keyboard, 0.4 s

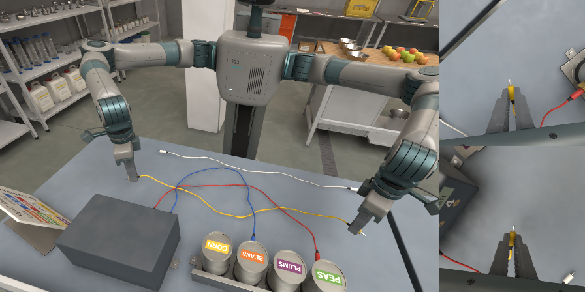R -263 578 513, 0 100 0, -30 0 95, 10. L 412 557 334, 1 100 0, -72 1 -70, 10. Base. Camera 649, 3 64 77, 100 -5 0

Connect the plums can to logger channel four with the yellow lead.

R> r20 s14 q16 x10 L> a58 r8 w3 e16 x10
